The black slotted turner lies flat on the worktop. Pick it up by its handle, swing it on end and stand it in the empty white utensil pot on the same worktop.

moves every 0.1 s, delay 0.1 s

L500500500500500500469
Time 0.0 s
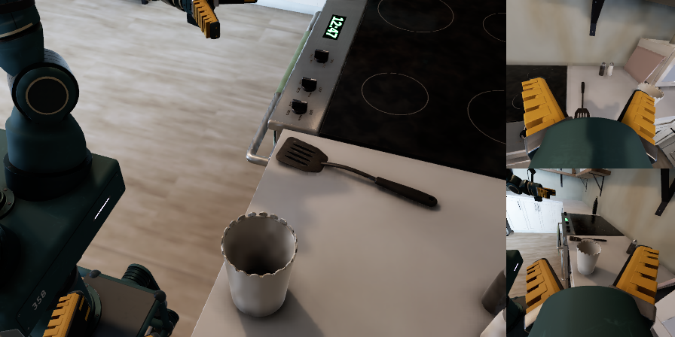C548 R464630313557507582580470447087e380575308 L490625456586507450450505414087e389565460

L507505497501498501500
L517512492502495503500
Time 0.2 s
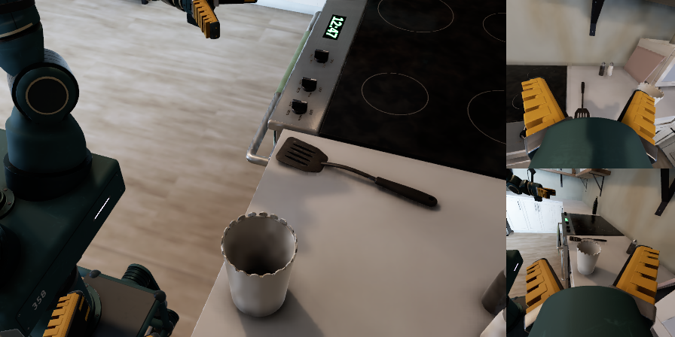C548 R464630313557507582580470447087e380575309 L491625456587507450450505414087e389565460

L528519486504493506500
L536525482505492509500
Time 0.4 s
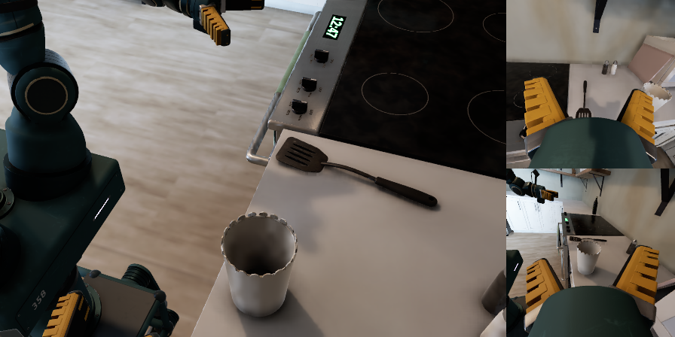C548 R464630313557507582580470447087e380575309 L496629454588511454454505412077e392565462

L540528480506493511500
L541530479508494513500
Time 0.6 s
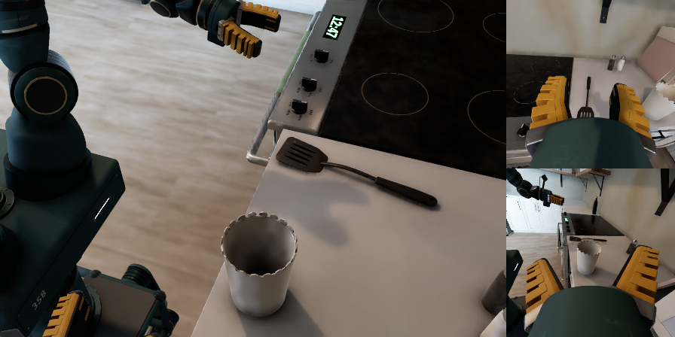C548 R464630313557507582580470447087e379575309 L504634450590519460458505409057e398566464

L541531479508496514500
L540531479508498515500
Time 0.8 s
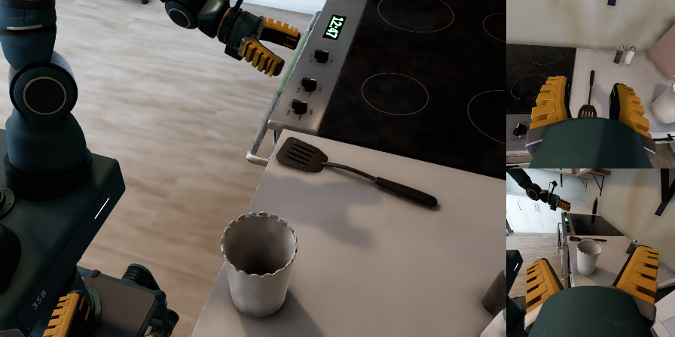C548 R464630313557507582580470447087e379575309 L513641445588530465461506408057e407567467

L539530479507499516500
L539531480507500517500
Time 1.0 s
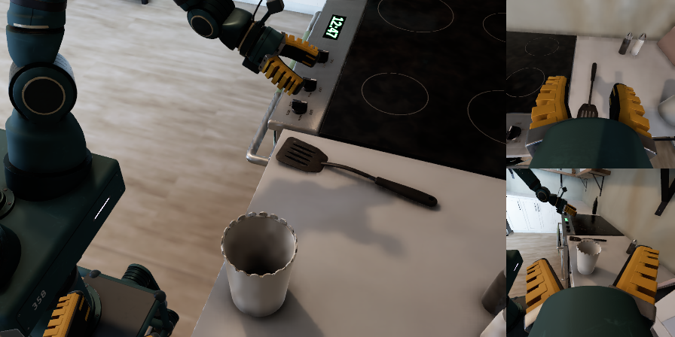C548 R464630313557507582580470447087e379575309 L522648441585542467461507408057e418569470

L539532480507501518500
L538532480507502518500
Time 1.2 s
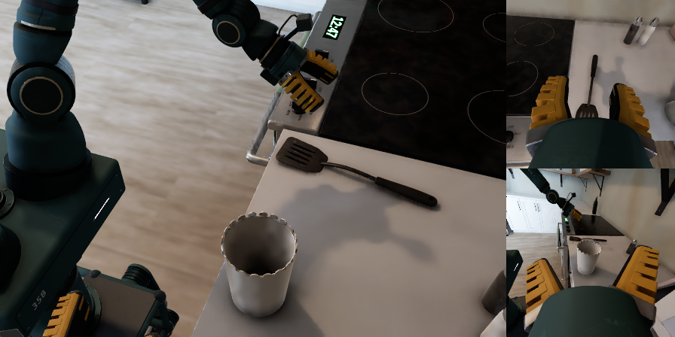C548 R464630313557507582579470447087e379575309 L531655437578554469460506409057e428573472

L536532480506502517500
L536533480506501517500e549522478
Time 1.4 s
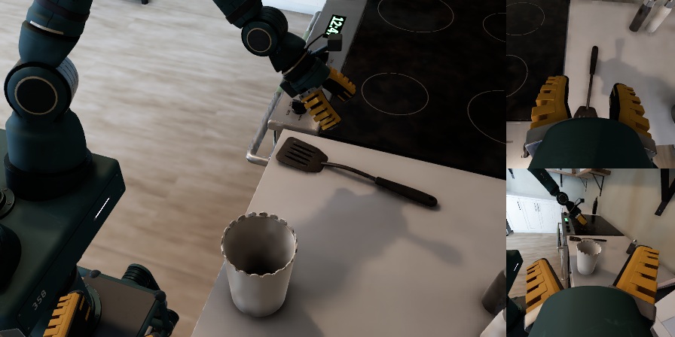C548 R464630313557507582580470447087e379575309 L539662432569566470457504410057e439577470

L534533483506500517500e546527483
L530532487506500515500e541531490
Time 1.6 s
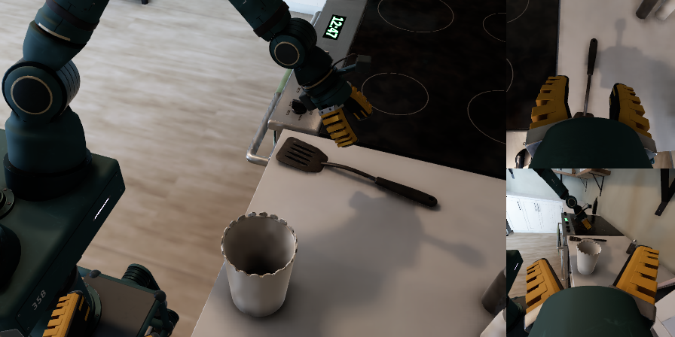C548 R464630312557507582579470447087e380575309 L547669428560575473456503410057e450582466

L522528490505500512500e534530495
L515522494503500509500e524524498
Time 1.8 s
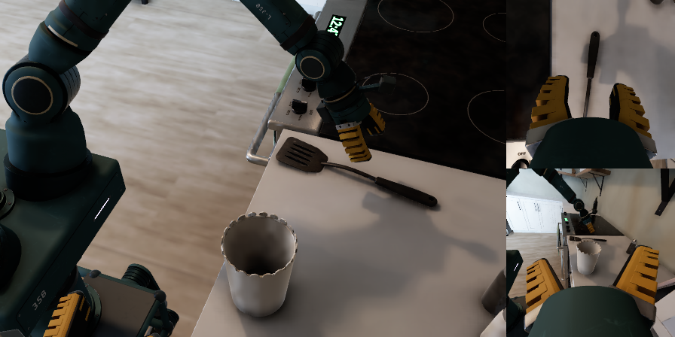C548 R464630313557507582580470447087e379575309 L553676425551582476456501410057e460589463

L508515496502500506500e516516499
L503507498
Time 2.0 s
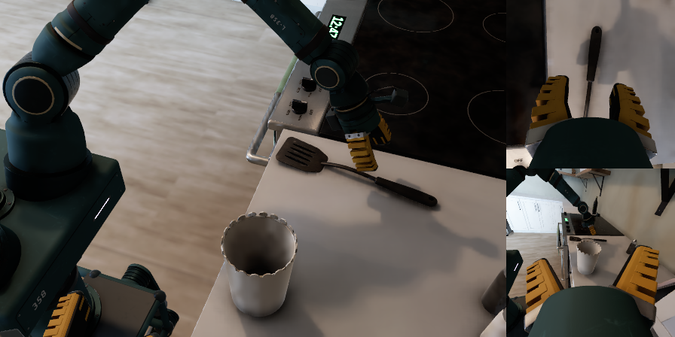C548 R464630313557507582580470447087e379575309 L555680424546586477455500410057e465594463

hold
hold
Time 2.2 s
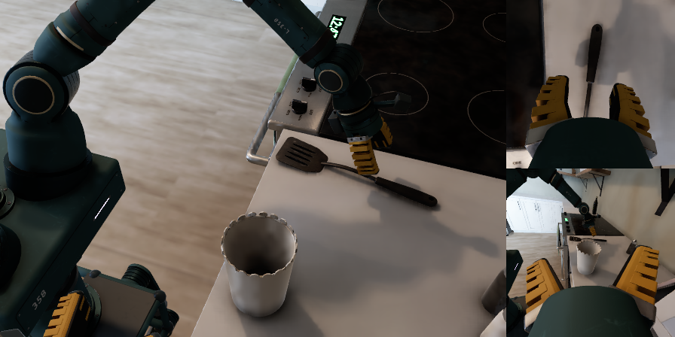C548 R464630313557507582580470447087e380575308 L556681424545587478455500410057e467596463

hold
L509515495e511514499
L516529490e521526495
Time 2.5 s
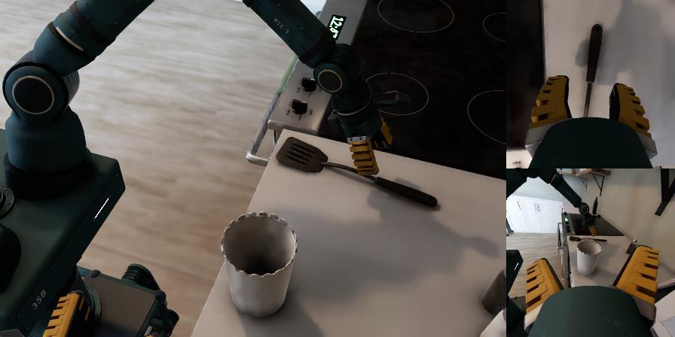C548 R464630313557507582580470447087e380575308 L556681424545587478455500410057e467596463

L517533490
L514526492500500500460
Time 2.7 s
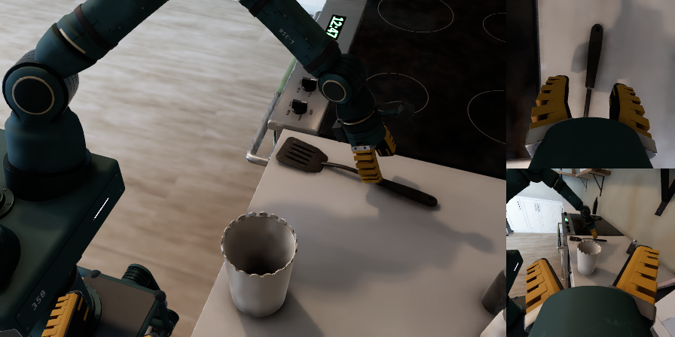C548 R464630313557507582580470447087e379575309 L559688422545587478456500410057e472602462

L508518495500500500460
L504510498500500499460
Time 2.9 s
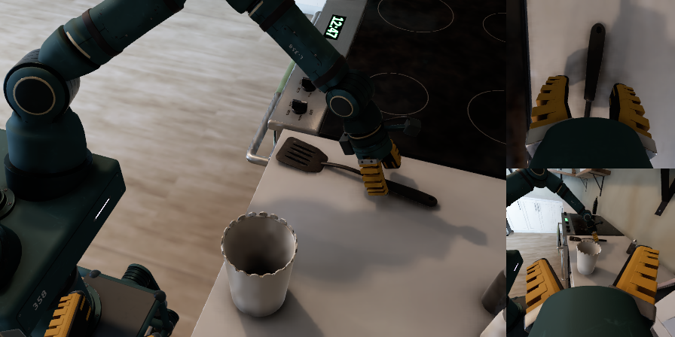C548 R464630313557507582580470447087e379575309 L562694420544587478456500410057e476607460

L502505499
L501503501500500500460
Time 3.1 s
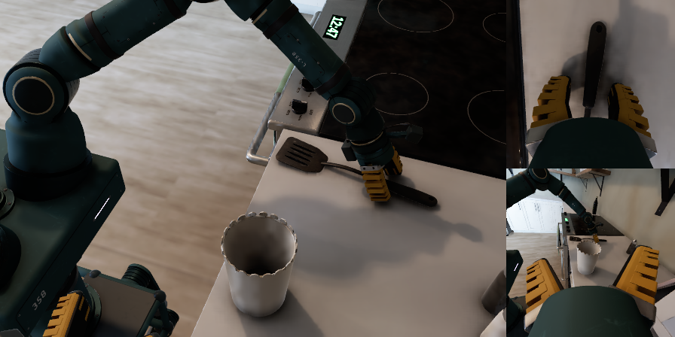C548 R464630313557507582580470447087e379575309 L563696419545587478455500411046e477608460

L502503502501499500479
hold
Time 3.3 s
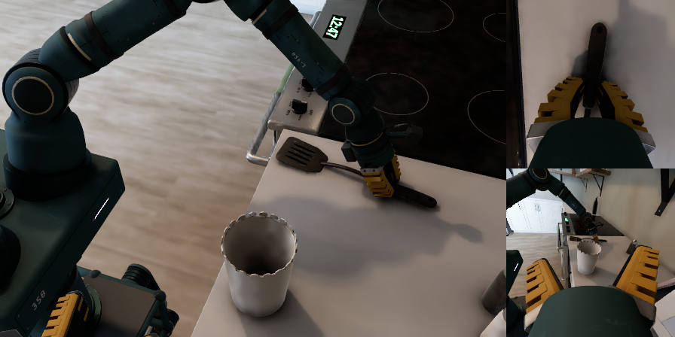C548 R464630312557507582580470447087e379575309 L563696419545586477455500411017e477609460

L500504501500500500500
hold
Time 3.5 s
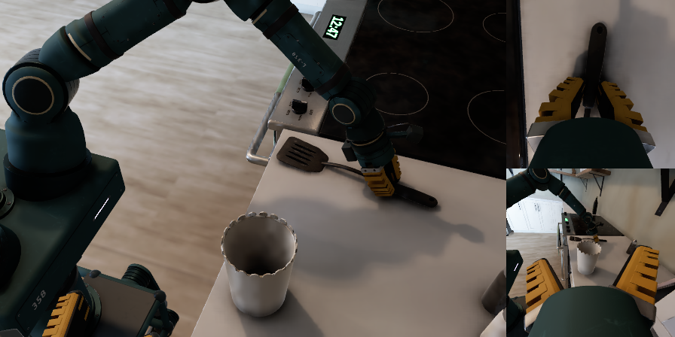C548 R464630313557507582580470447087e380575309 L564696419545587478456500410016e477608459

hold
L500491500
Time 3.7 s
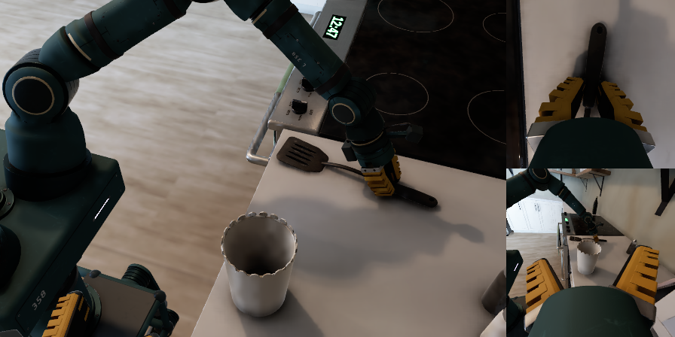C548 R464630313557507582580470447087e380575309 L564696419545586477455500410016e477608460

L500477500500499499500
L499458497499498496500
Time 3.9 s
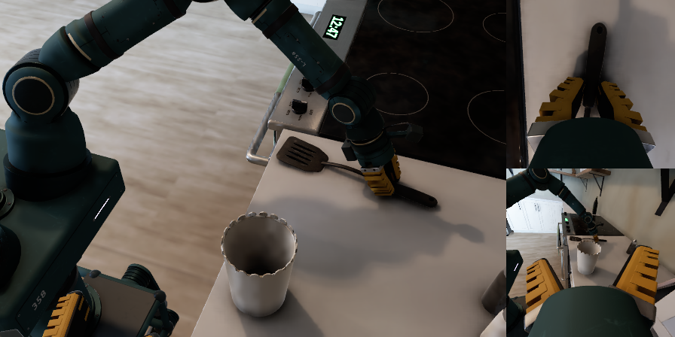C548 R464630313557507582580470447087e379575309 L563695419545587478456500410015e476608460

L495448494499497493500
L493445492499495490500
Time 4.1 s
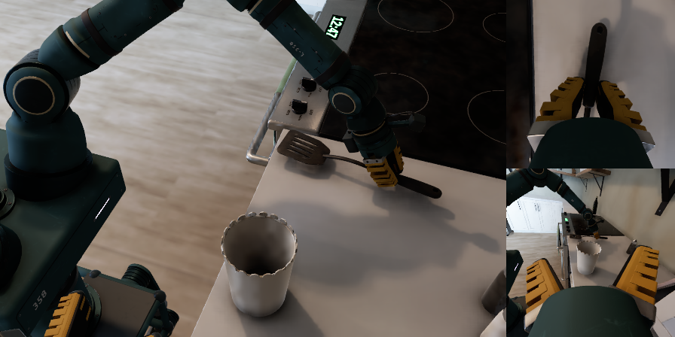C548 R464630313557507582580470447087e379575309 L563686419548585478457501410015e473603460

L492445490498494488500
L490448488498494488500e468463479
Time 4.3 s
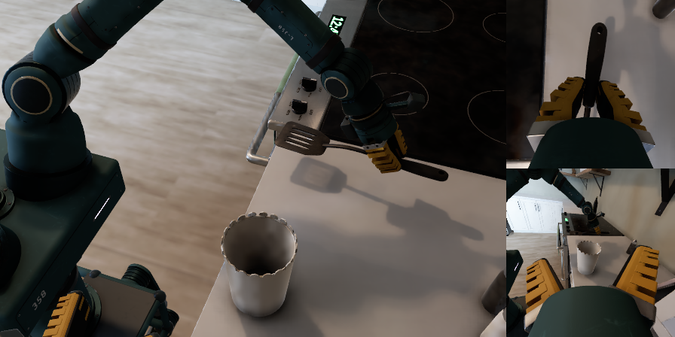C548 R464630313557507582580470447087e379575309 L562674417555581479460503408015e467595458

L489449486498494488500
L487450483498494487500e466469476
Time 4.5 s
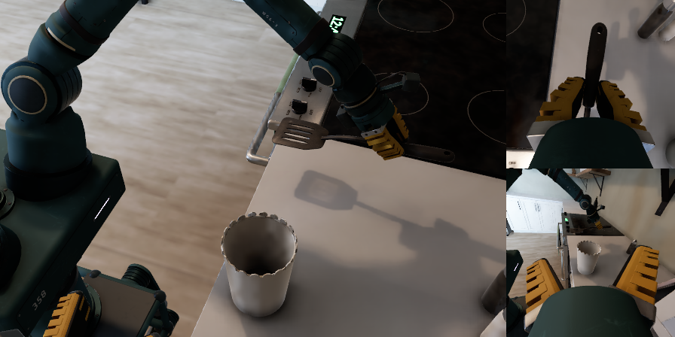C548 R464630313557507582580470447087e380575308 L560663415563575480465505406015e460587454

L485452481499494487500e467474479
L484457481499494488500e468478479
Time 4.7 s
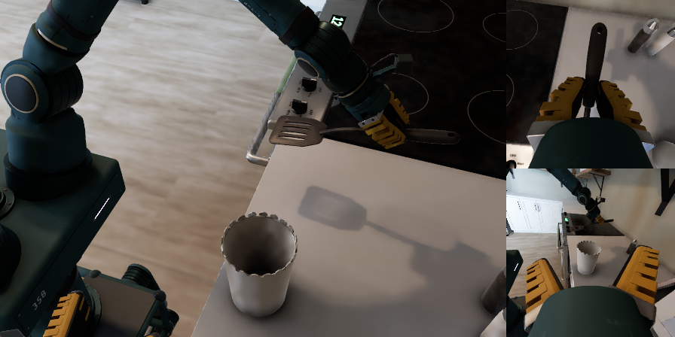C548 R464630313557507582580470447087e380575308 L557652411571568482470507405015e453580449

L484461480498494488500e471483483
L483461477498494487500
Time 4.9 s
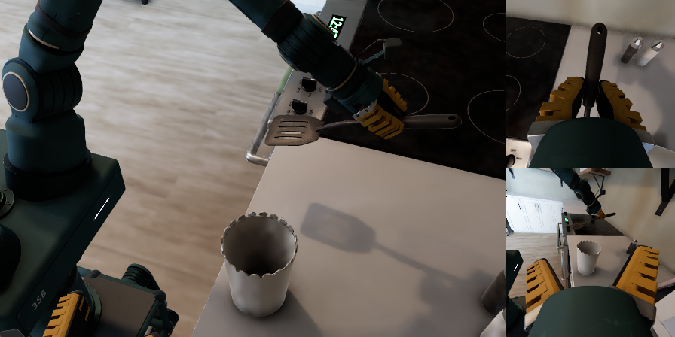C548 R464630313557507582580470447087e380575308 L553642407578561485474509404015e446575444

L480460474498493486500
L477461472497492485500
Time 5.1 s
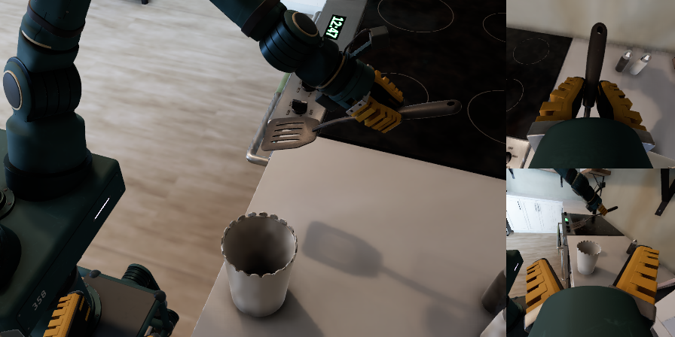C548 R464630313557507582580470447087e380575309 L550633402584553488480510403015e440572442

L475461469497492484500
L474464466497493484500
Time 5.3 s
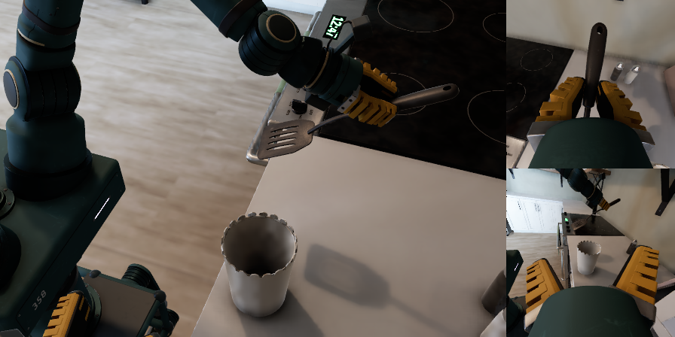C548 R464630313557507582580470447087e379575309 L545625396590543492486510401015e436570442

L472467465497492484500
L472472465497492483500
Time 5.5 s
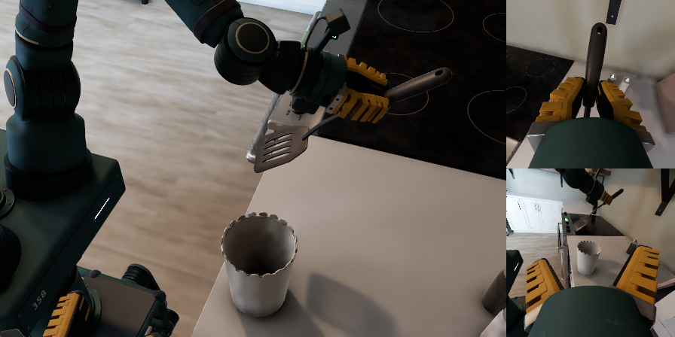C548 R464630313557507582580470447087e380575309 L539617389595532496493509401015e433569441

L472476465497492483500
L472481466498492483500
